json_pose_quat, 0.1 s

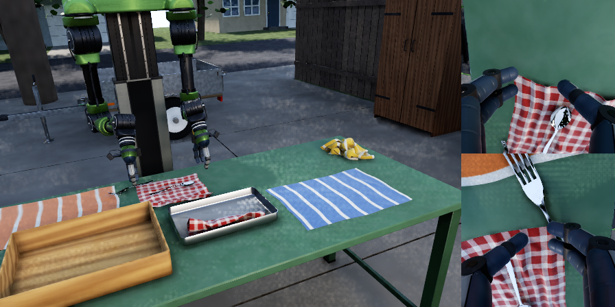R 463 -145 47, 0 0 -100, -99 10 0, 22, tips 0 -21 145, 12 19 147, -12 19 147. L 475 150 67, -7 0 -100, 99 9 -7, 46, tips 0 32 146, 12 -31 147, -12 -32 147. Base. Camera 1791 -231 673, -86 33 -39, 38 92 -5
{"right": {"position": [0.463, -0.145, 0.047], "rotation": [0.002, -0.669, 0.743, 0.001], "gripper": 0.022, "thumb": [0.000, -0.021, 0.145], "index": [0.012, 0.019, 0.147], "middle": [-0.012, 0.019, 0.147]}, "left": {"position": [0.475, 0.150, 0.067], "rotation": [0.025, -0.674, -0.738, 0.022], "gripper": 0.046, "thumb": [0.000, 0.032, 0.146], "index": [0.012, -0.031, 0.147], "middle": [-0.012, -0.032, 0.147]}, "base": [0.000, 0.000, 0.000]}

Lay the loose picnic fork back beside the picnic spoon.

{"right": {"position": [0.461, -0.147, 0.046], "rotation": [0.002, -0.674, 0.738, 0.001], "gripper": 0.023}, "left": {"position": [0.476, 0.150, 0.067], "middle": [-0.012, -0.031, 0.147]}}
